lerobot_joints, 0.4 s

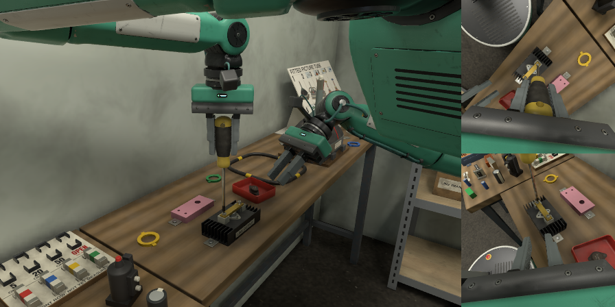R joints 9 21 -39 120 -124 72 -39, 392 31 102, 2 77 -64, 100 -3 -1, 24. L joints 84 47 -99 132 78 -84 -130, 403 167 194, 0 1 -100, 60 80 1, 31. Torso joints 684. Camera -116 492 414, 78 -51 -35, -55 -83 0
{"right_j1.pos": 9.0, "right_j2.pos": 21.3, "right_j3.pos": -38.7, "right_j4.pos": 120.3, "right_j5.pos": -124.0, "right_j6.pos": 72.4, "right_j7.pos": -38.8, "right_grip.pos": 22, "left_j1.pos": 84.5, "left_j2.pos": 46.8, "left_j3.pos": -99.0, "left_j4.pos": 132.1, "left_j5.pos": 78.3, "left_j6.pos": -83.7, "left_j7.pos": -130.5, "left_grip.pos": 28, "t1.pos": 684.1}

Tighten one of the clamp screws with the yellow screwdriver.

{"right_j1.pos": 8.9, "right_j2.pos": 21.4, "right_j3.pos": -38.8, "right_j4.pos": 120.2, "right_j5.pos": -124.1, "right_j6.pos": 72.2, "right_j7.pos": -39.0, "right_grip.pos": 22, "left_j1.pos": 81.5, "left_j2.pos": 46.8, "left_j3.pos": -95.8, "left_j4.pos": 132.4, "left_j5.pos": 77.1, "left_j6.pos": -86.0, "left_j7.pos": -80.4, "left_grip.pos": 0, "t1.pos": 685.9}
